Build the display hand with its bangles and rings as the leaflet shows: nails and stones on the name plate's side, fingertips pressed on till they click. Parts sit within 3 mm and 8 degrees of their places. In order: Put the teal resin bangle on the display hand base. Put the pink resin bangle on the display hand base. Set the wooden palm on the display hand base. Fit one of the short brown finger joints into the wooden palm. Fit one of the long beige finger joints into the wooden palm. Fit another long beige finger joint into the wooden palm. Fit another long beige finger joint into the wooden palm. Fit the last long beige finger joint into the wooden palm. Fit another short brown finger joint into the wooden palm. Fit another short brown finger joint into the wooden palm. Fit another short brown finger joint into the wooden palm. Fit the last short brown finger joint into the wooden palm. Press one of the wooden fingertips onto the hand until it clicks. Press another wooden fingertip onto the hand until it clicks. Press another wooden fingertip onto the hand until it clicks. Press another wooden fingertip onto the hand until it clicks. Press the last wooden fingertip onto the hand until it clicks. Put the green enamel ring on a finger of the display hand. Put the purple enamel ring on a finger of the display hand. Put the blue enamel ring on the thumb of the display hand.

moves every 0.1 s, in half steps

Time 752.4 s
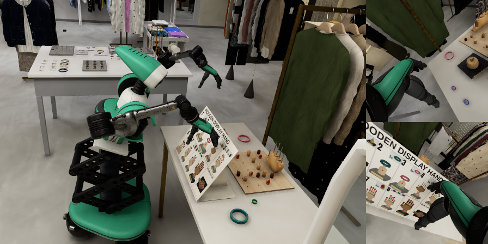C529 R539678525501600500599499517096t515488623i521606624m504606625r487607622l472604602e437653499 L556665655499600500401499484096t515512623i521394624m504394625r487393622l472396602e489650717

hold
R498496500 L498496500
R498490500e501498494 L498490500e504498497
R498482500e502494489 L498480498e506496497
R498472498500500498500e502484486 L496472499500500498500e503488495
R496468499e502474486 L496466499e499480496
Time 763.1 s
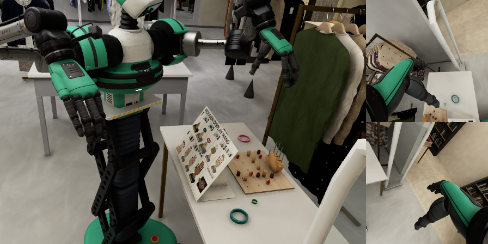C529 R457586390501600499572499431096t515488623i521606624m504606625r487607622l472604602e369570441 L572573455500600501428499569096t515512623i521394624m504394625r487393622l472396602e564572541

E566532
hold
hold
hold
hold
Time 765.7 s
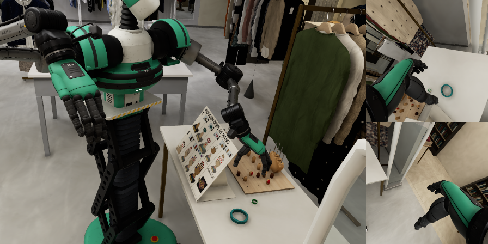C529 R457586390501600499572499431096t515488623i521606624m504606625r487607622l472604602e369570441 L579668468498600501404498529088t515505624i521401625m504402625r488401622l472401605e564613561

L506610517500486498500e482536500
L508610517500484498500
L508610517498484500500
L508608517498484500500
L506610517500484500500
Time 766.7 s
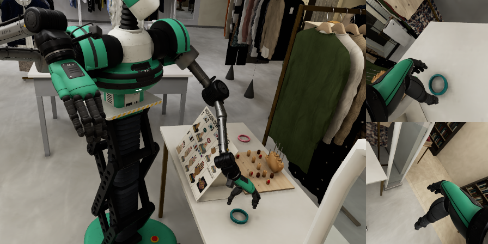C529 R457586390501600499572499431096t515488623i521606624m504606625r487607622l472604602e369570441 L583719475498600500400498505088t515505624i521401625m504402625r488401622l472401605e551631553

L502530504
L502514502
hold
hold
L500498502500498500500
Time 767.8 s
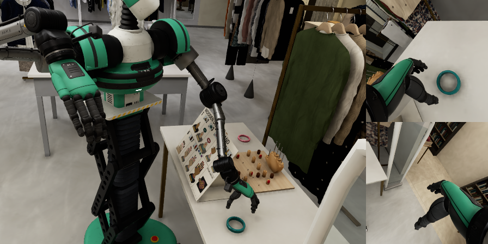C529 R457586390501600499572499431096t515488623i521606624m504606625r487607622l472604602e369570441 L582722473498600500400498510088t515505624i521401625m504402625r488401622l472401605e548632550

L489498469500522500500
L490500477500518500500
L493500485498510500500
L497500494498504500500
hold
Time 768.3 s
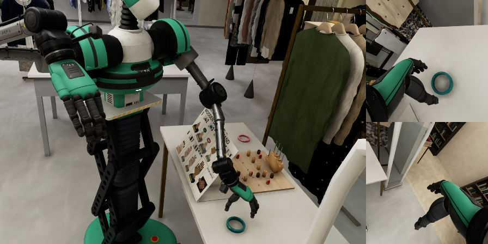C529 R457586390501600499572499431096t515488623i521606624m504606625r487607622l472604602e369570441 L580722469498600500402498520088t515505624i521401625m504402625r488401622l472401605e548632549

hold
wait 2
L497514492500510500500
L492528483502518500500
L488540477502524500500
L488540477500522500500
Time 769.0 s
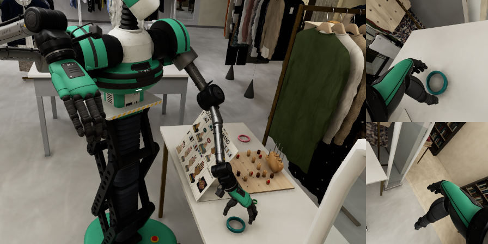C529 R457586390501600499572499431096t515488623i521606624m504606625r487607622l472604602e369570441 L578728465498600501405498532088t515505624i521401625m504402625r488401622l472401605e545633545

L493538485500516500500
L497530492500508498500
L500522498
L500514500
hold
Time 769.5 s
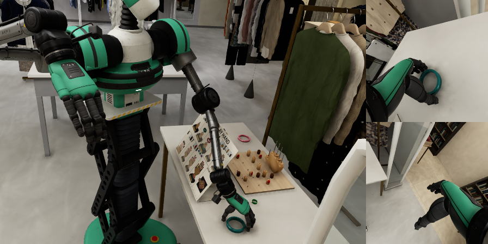C529 R457586390501600499572499431096t515488623i521606624m504606625r487607622l472604602e369570441 L578734464499600501407498537088t515505624i521401625m504402625r488401622l472401605e540635540

hold
hold
L500502500
L500506500
hold
hold
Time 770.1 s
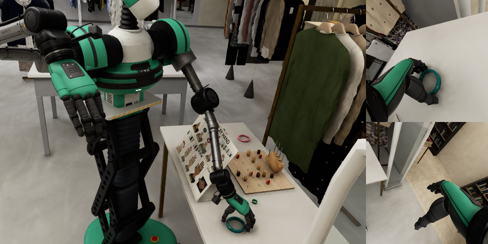C529 R457586390501600499572499431096t515488623i521606624m504606625r487607622l472604602e369570441 L578735464499600501407499537088t515505624i521401625m504402625r488401622l472401605e539635539

hold
hold
L502500502
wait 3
Lt500493500i500507500m500506500r500506500l500502501
Lt500487500i500512500m500512500r500511500l501506503
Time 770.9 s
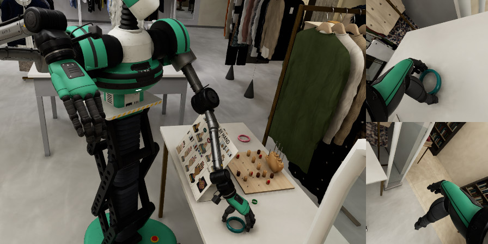C529 R457586390501600499572499431096t515488623i521606624m504606625r487607622l472604602e369570441 L578735464499600501407499537081t515501624i521406625m504404625r488404622l472402606e539635539

Lt500488500i500512500m500512500r500512500l501507503
Lt500495500i500502500m500501500r500506500l500508503
Lt500483500i500507501m500501500l500505502
Lt501470498i500514500m500504500
Lt502466496i499519500m500508500
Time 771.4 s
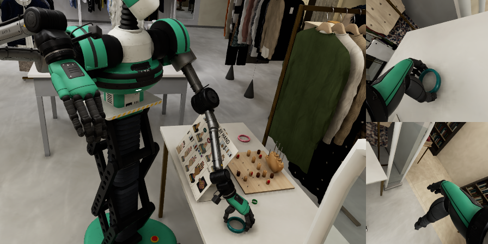C529 R457586390501600499572499431096t515488623i521606624m504606625r487607622l472604602e369570441 L578735464499600501407499537070t515494624i521409625m504408625r488413622l472411609e539635539

Lm500509500
Lt503467495i499522499m500512499r500503500l500503500
Li499523499
hold
hold
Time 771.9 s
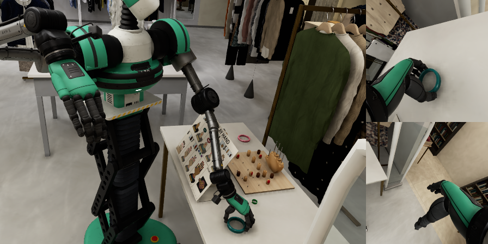C529 R457586390501600499572499431096t515488623i521606624m504606625r487607622l472604602e369570441 L578735464499600501407499537070t515493625i521409625m504408625r488415622l473414609e539635539

L500492500
L502482502
L509468509e534486527
L518458518e544478540
L531438529500504502500
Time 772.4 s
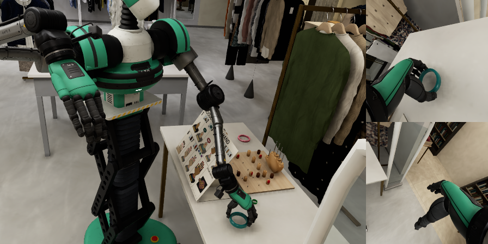C529 R457586390501600499572499431096t515488623i521606624m504606625r487607622l472604602e369570441 L580728466499600501407499537069t516493625i521409625m504408625r488415622l472414609e545633544

L539422538500508502500
L546408541500510502500
L544406542502512502500
L544404546502514502500
L539408554500514500500e543442578
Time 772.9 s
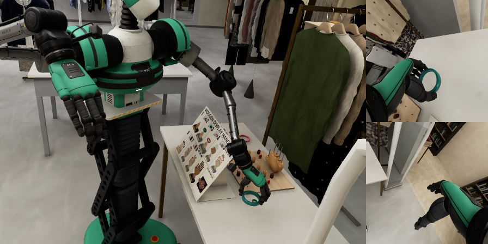C529 R458586390501600499572499431096t515488623i521606624m504606625r487607622l472604602e369570441 L591705477499600501411498546069t516493625i521409625m504408625r488415622l472414609e559623563

L532418567500514500500
L522430582500514502500
L513444596500512502500t501467495m501512499
L506456605500510502500
L500466610502510502500
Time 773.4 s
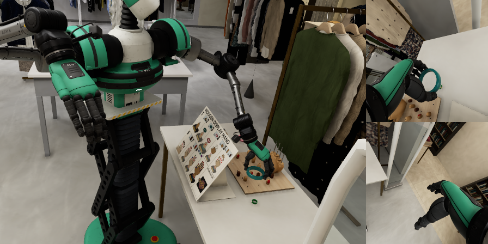C529 R458586390501600499572499431096t515488623i521606624m504606625r487607622l472604602e369570441 L596690499499600501416499555070t515493625i521409625m504408625r488415622l472414609e564610587

L495470612502510502500
L493472612500508502500
L491474612500506502500
L489480613
L485484613
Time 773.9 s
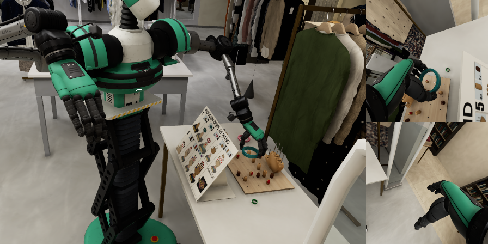C529 R457586390501600499572499431096t515488623i521606624m504606625r487607622l472604602e369570441 L594684527499600501420499559070t515493625i521409625m504408625r488415622l472414609e558595611

L481490615
L479492613500498502500
L479494613
L479494613500496500500e445442547
L479494613
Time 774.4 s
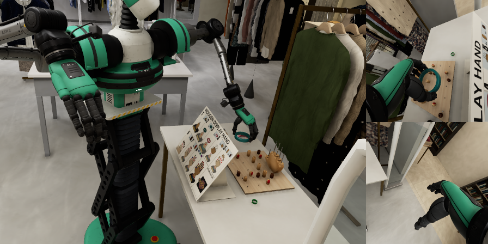C529 R458586390501600499572499431096t515488623i521606624m504606625r487607622l472604602e369570441 L590682555499600501418499558070t515493625i521409625m504408625r488415622l472414609e545579626

L477494612500496500500
L477496612
L477500612502498502500
L479514611
L480528609500502502500
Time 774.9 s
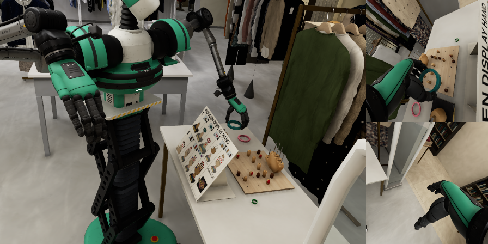C529 R457586390501600499572499431096t515488623i521606624m504606625r487607622l472604602e369570441 L585683583499600501418498557070t515493625i521409625m504408625r488415622l472414609e531569634

L478544602500506500500
L477556596500510500500
L478564588500512502500
L480566582500512502500
L483558571502510500500
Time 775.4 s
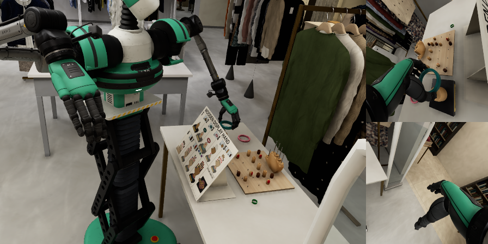C529 R457586390501600499572499431096t515488623i521606624m504606625r487607622l472604602e369570441 L581697606498600501423498564070t515493625i521409625m504408625r488415622l472414609e520579640

L487546557502508500500
L490530539500506500500
L494518524500504500500
L497508510
L500502504
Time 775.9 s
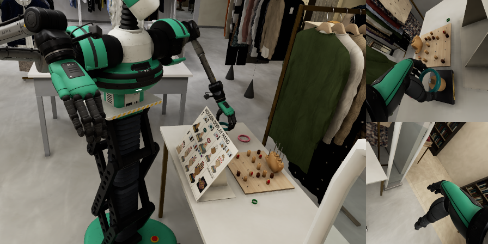C529 R457586390501600499572499431096t515488623i521606624m504606625r487607622l472604602e369570441 L579703613499600501425498567070t515493625i521409625m504408625r488415622l472414609e518586641

hold
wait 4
Le506496499
Le514492497
Le518488496
L502500500e516490498
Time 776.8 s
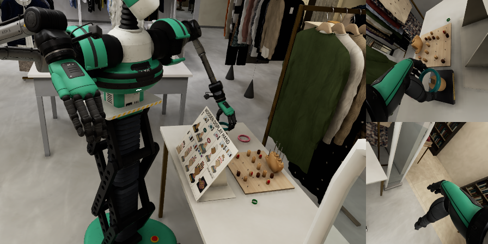C529 R457586390501600499572499431096t515488623i521606624m504606625r487607622l472604602e369570441 L579703613498600501425498567070t515493625i521409625m504408625r488415622l472414609e520584640

Le516490498
Re500496502 Le519488494
Le519490494
Re502506498 Le523488494
L502498500500500498500t500467495e521488492
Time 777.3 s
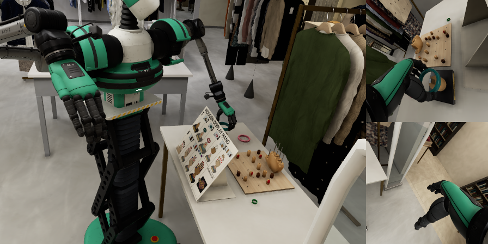C529 R457586390501600499572499431096t515488623i521606624m504606625r487607622l472604602e368569442 L579703613498600501425498566070t515493625i521409625m504408625r488415622l472414609e524582639

Le523488490
Lr500504500e523488490
Le521488490
L500498500e523486488
Le530488485
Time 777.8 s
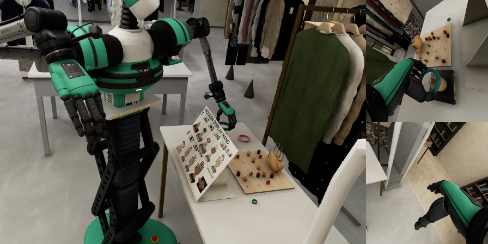C529 R458586390501600499572499431096t515488623i521606624m504606625r487607622l472604602e369570441 L579703613499600501425498567070t514493625i521409625m504408625r487416622l472414609e530579636

L500498500e528484485
Le528490485
Le526488484
Le528492483
Lt503467495e528494483
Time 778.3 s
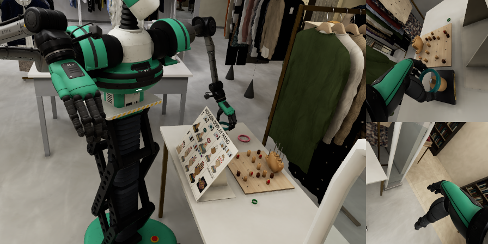C529 R457586390501600499572499431096t515488623i521606624m504606625r487607622l472604602e368570441 L579703613499600501425498567070t514493625i521409625m504408625r487416622l472414609e537576632

L500500500e528492481
L502498500e524490482
Le522496484
Le519498486
Le517494486
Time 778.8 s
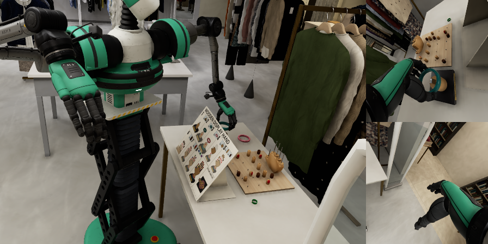C529 R457586390501600499572499431096t515488623i521606624m504606625r487607622l472604602e368570441 L579703613499600501425498567070t516493625i521409625m504409625r487416622l472414609e543574628

L500498500e520496484
Le520498484
L504502500
L512508499
L516512498e511516493
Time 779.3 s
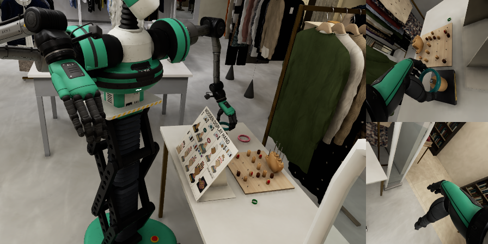C529 R458586390501600499572499431096t515488623i521606624m504606625r487607622l472604602e368569442 L580704613499600501425498567070t516493625i521409625m504409625r487416622l472414609e546575625

L512510497
L506508501
L504504498
L502506500
L500512500
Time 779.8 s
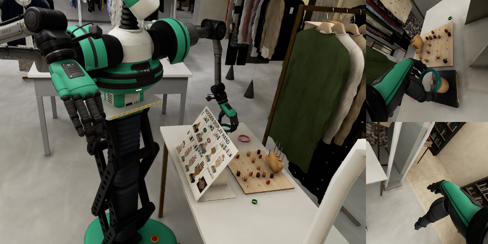C529 R457586390501600499572499431096t515488623i521606624m504606625r487607622l472604602e369570441 L582706613499600501425498567070t516493625i521409625m504409625r487416622l472414609e548577624

L500524500
L500538500
L500554500
L500566500t500467495
L500566500
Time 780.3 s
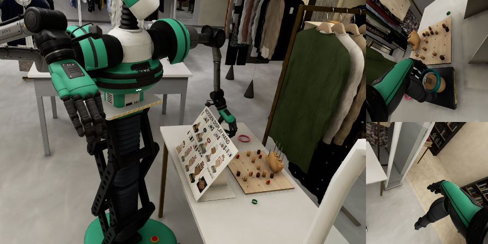C529 R457586390501600499572499431096t515488623i521606624m504606625r487607622l472604602e368570441 L582717613498600501425498566070t516493625i521409625m504409625r487416622l472414609e548588623

L502558498
L502546498r501501500
L504532498
L504518500
hold
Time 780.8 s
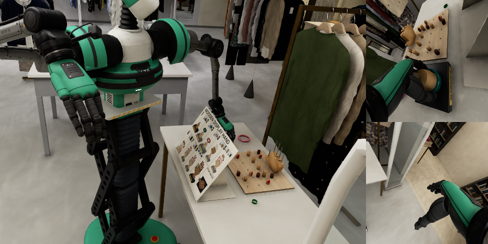C529 R457586390501600499572499431096t515488623i521606624m504606625r487607622l472604602e368570441 L581727613498600501425498566070t516494625i521410625m504410625r488417622l472414609e548598622

hold
hold
hold
L504504500t500482499i499511500m501505500
Lt500499500i500500501m500500501r499500500
Lt500501500i500499500m500499500r500499500l500499500
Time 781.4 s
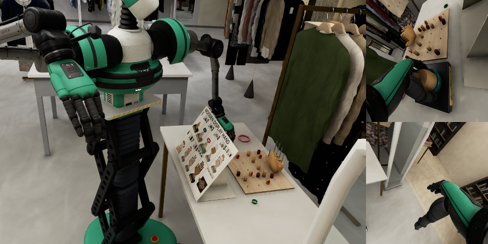C529 R457586390501600499572499431096t515488623i521606624m504606625r487607622l472604602e368570441 L581727613499600501425499566071t516496624i522410626m505410625r488417622l472414609e548599622

Lt500501500i500498500m500498500r500498500
Li500497500m500496500r500497500l500497500
Lt500501500i499495500m500495500r500496500l500497500
Lt499507500i499489499m499490500r500488500l500490497
Lt499508500i499488499m499491500r500488500
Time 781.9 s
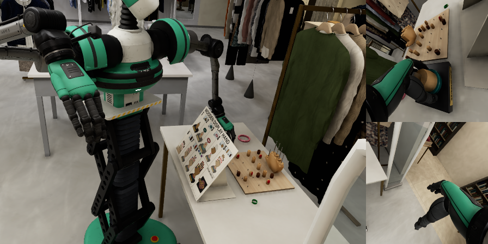C529 R457586390501600499572499431096t515488623i521606624m504606625r487607622l472604602e369570441 L581727613499600501425499566079t516501624i522409626m505404625r488410622l472408608e548599622

Lt499504500i498487498m499496500
Li499500500m499496501
Lt500498500i500504500m499495500
Li501505501m499494501
hold
Lm499493500
hold
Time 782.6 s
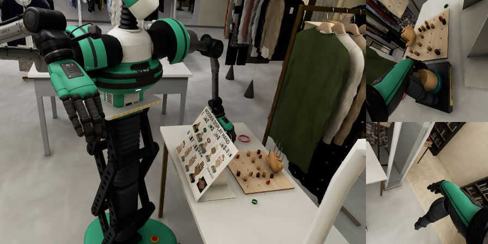C529 R457586390501600499572499431096t515488623i521606624m504606625r487607622l472604602e368570441 L582727613499600501425499566086t515504624i521402626m505403625r488402622l473404606e548599622

L502500500m499492500
L502480500
L502454500m499494500
L500420502m500503500
L498400500m500506500
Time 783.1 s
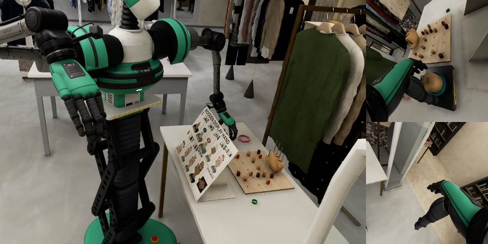C529 R458586390501600499572499431096t515488623i521606624m504606625r487607622l472604602e369570441 L582717613499600502425498566089t515504624i521403626m504398625r488402622l472404606e548590623

L498388500m501506500
L498390502500498502500
L501414506501490508500
L503444512500482516500m500501500
L504476516502476522500
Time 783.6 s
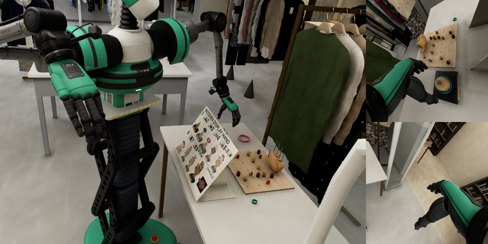C529 R457586390501600499572499431096t515488623i521606624m504606625r487607622l472604602e368570441 L582696614492600502420492560086t515504624i521403626m504402625r488402622l472404606e547567623

L506496523504472524500t500501500i500499500m500499500r500499500l500498499
L510504523504468522500
L512504523506468521500
L514504523506466519500
L518504524509466515500
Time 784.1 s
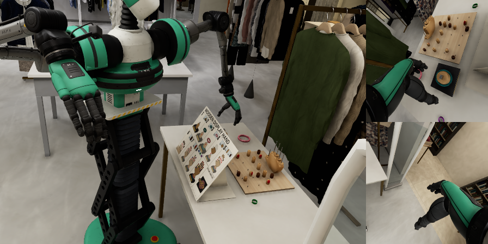C529 R457586390501600499572499431096t515488623i521606624m504606625r487607622l472604602e368570441 L584697620473596502410474535088t515505624i521401626m504401625r488401622l473403606e549566620

L520504524509464511500
L524502524511464509500
L528500527512462505500
L532498527512462503500
L534498523510464499500
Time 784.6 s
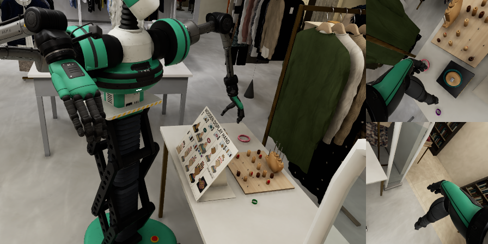C529 R457586390501600499572499431096t515488623i521606624m504606625r487607622l472604602e369570441 L590697626467594501406467503088t515505624i521401626m504401625r488401622l473403606e553567616

L536496523510464497500
L538496522511464493500
L540494524511464491500
L542494522509464487500
L544494520507466485500
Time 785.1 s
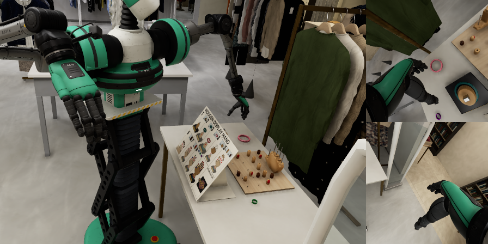C529 R458586390501600499572499431096t515488623i521606624m504606625r487607622l472604602e368570441 L600696632474597500408475471088t515505624i521401626m504401625r488401622l473403606e552568618

L547494516506466482500
L549492517506468480500
L551490515506468478500
L549498513504470476500
L545528510502474478500
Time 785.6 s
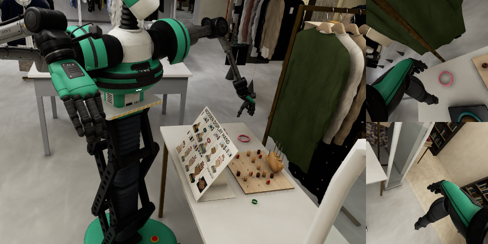C529 R457586390501600499572499431096t515488623i521606624m504606625r487607622l472604602e368570441 L613695635492600499417493445088t515505624i521401626m504401625r488401622l473403606e549574622

L535562507502480482500
L522590504503488488500
L510602501
L502594498
L500576498500500500500
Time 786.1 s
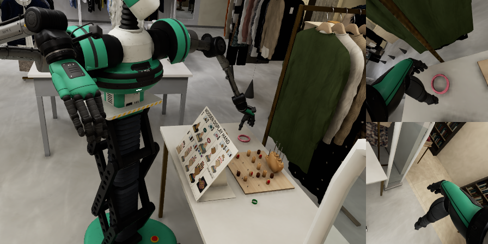C529 R458586390501600499572499431096t515488623i521606624m504606625r487607622l472604602e368570441 L618717636498600499421498439088t515505624i521401626m504401625r488401622l473403606e550597620

L498552500
L498534498
hold
L500504500
hold
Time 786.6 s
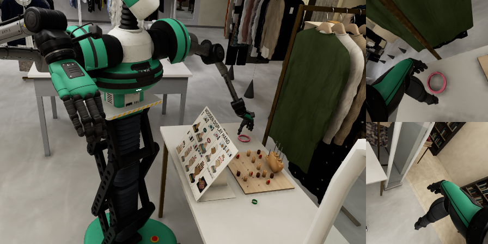C529 R457586390501600499572499431096t515488623i521606624m504606625r487607622l472604602e368570441 L617723636498600499421498439088t515505624i521401626m504401625r488401622l473403606e549605617

hold
hold
L504522502
L508542503
L508554501
L510546501
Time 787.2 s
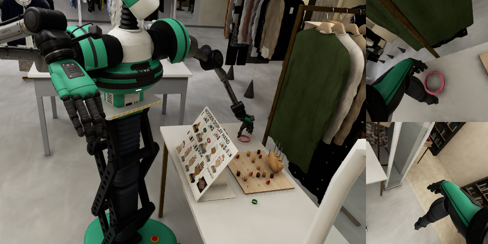C529 R457586390501600499572499431096t515488623i521606624m504606625r487607622l472604602e368570441 L618729636498600499421498439088t515505624i521401626m504401625r488401622l473403606e549614613

L506538501
L504524500
L500512500
hold
L500504498
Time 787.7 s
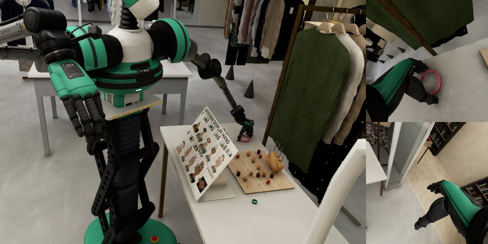C529 R457586390501600499572499431096t515488623i521606624m504606625r487607622l472604602e368570441 L619735637499600499421498439088t515505624i521401626m504401625r488401622l473403606e547622608

hold
hold
L498504498m500499501
Lt500494500i500505500m500506501r500505500l500505502
Lt500489500i500510500m500511500r500510500l500510503
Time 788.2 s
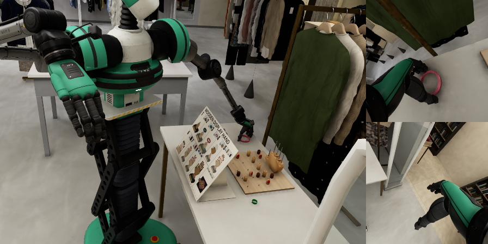C529 R457586390501600499572499431096t515488623i521606624m504606625r487607622l472604602e368570441 L619735637499600500421499439082t515501625i521405626m504404625r488404622l473407608e547623607

Lt500488500i500511500m500512500r500511500l500505502
Lt500499500i500499500m500501500r500505500
Lt500488500i499504500m500501500r500502500
Lt501474499i499511500m500504500
Lt502466496i499518500m500508500
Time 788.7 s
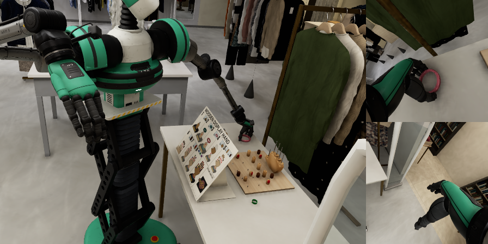C529 R457586390501600499572499431096t515488623i521606624m504606625r487607622l472604602e368570441 L619735637499600500421499439071t515494625i521408625m504408625r488412622l473410609e547623607

Lt502469496m500509500
Lt502468495i500521499m500513499r500503500l500503500
Li500522499
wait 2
Lt502467495r500504500
hold
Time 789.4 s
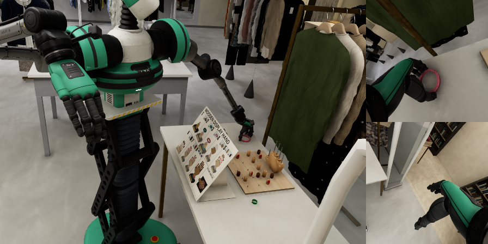C529 R457586390501600499572499431096t515488623i521606624m504606625r487607622l472604602e368570441 L619735637499600500421499439069t515493625i522409625m504408625r488415622l474416611e547623607

Le489506509
L494504497
L494506497e483510510
Le481514506
hold
